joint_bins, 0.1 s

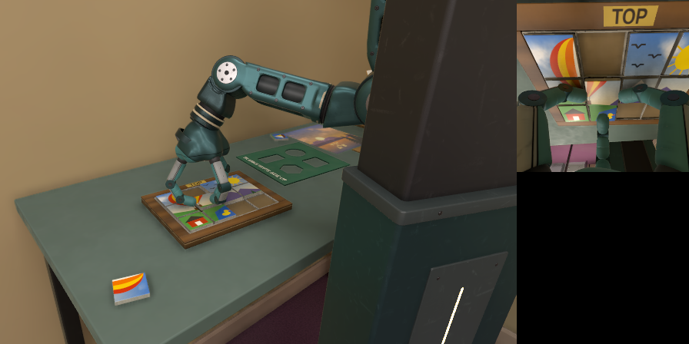R joints -49 -12 110 23 -73 153, 202 223 23, -18 -8 -98, -20 -97 11, 42, tips 0 -34 139, 29 17 138, -17 10 132. Torso joints 811. Base. Camera -409 350 376, 85 -31 -42, -33 -94 4

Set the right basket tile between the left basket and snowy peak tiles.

128 128 129 128 127 129 46 128 124 130 133 131 130 128 128 128 128 128 128 128
